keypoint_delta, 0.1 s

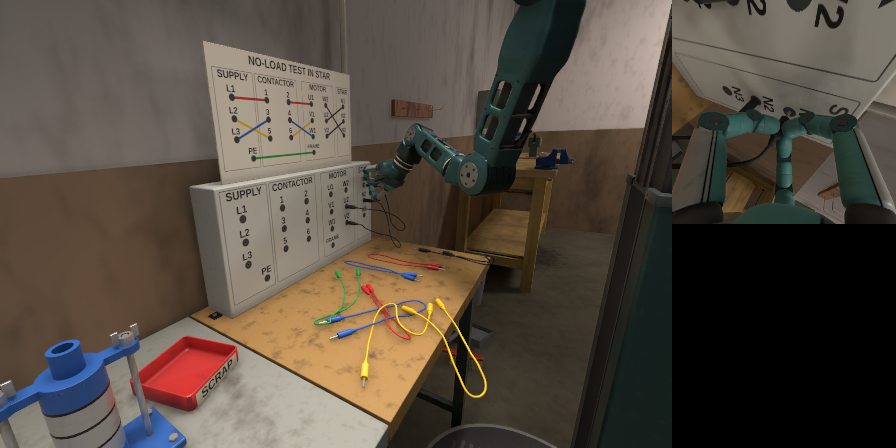R 108 163 1054, -51 38 77, 10 -86 49, 7, tips 0 -14 136, 6 3 134, -12 7 136. Base. Camera 381, -1 27 96, 100 4 0

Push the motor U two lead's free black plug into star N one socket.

R499500500502495504500506498t499512489i500497500m513486486 B500500500
